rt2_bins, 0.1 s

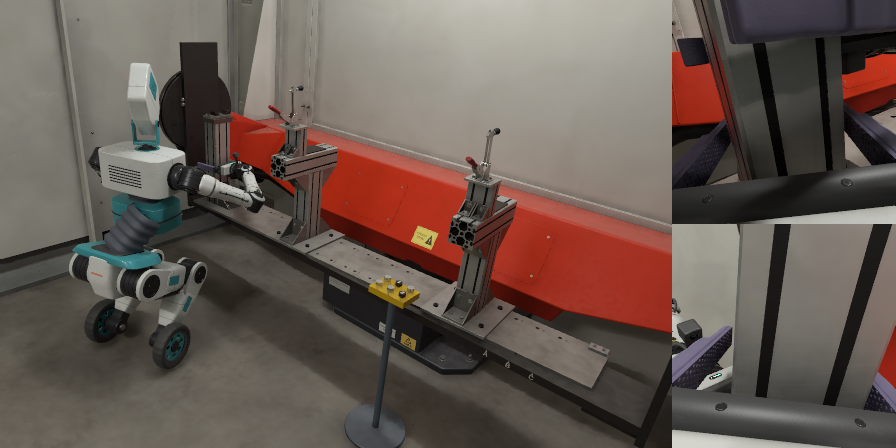R 562 43 223, 15 99 0, 99 -15 0, 128. L 586 -29 132, 71 -71 2, -71 -71 0, 128. Base. Camera -1538 -1502 1043, 85 33 -41, 39 -92 7

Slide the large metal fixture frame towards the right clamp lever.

0 127 128 128 128 128 128 0 127 128 128 128 128 129 0 128 128 128
